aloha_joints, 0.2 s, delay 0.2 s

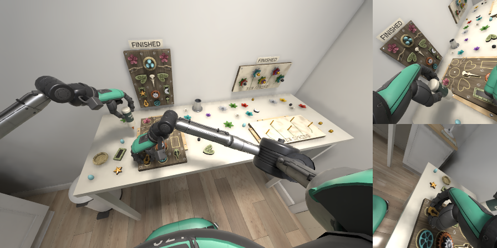R joints 49 23 -64 104 61 -66 -16, 386 84 33, -1 1 -100, 15 99 1, 22, tips 15 27 124, 24 63 126, 6 64 125, -10 41 63, -21 39 57. L joints 58 53 -51 107 69 -56 4, 543 139 160, 14 -12 -98, -75 64 -19, 28, tips 15 -25 124, 24 -68 125, 6 -68 125, -10 -43 56, -22 -42 51. Torso joints 302. Base. Head -12 42. Camera 111 -17 498, 68 -15 -72, -21 -98 1
[1.005, 0.931, -0.886, 1.860, 1.205, -0.978, 0.071, 0.29, 0.015, -0.025, 0.124, 0.024, -0.068, 0.125, 0.006, -0.068, 0.125, -0.010, -0.043, 0.056, -0.022, -0.042, 0.051, 0.853, 0.403, -1.113, 1.809, 1.069, -1.160, -0.272, 0.23, 0.015, 0.027, 0.124, 0.024, 0.063, 0.126, 0.006, 0.064, 0.125, -0.010, 0.041, 0.063, -0.021, 0.039, 0.057, 0.302, 0.000, 0.000, 0.000, -0.210, 0.736]

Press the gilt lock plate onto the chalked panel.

[1.005, 0.931, -0.886, 1.860, 1.206, -0.979, 0.071, 0.13, 0.015, -0.034, 0.122, 0.023, -0.065, 0.125, 0.006, -0.064, 0.124, -0.010, -0.043, 0.055, -0.021, -0.041, 0.052, 0.855, 0.402, -1.113, 1.812, 1.069, -1.164, -0.269, 0.20, 0.016, 0.029, 0.124, 0.024, 0.062, 0.126, 0.006, 0.064, 0.125, -0.010, 0.041, 0.064, -0.021, 0.039, 0.058, 0.302, 0.000, 0.000, 0.000, -0.210, 0.734]
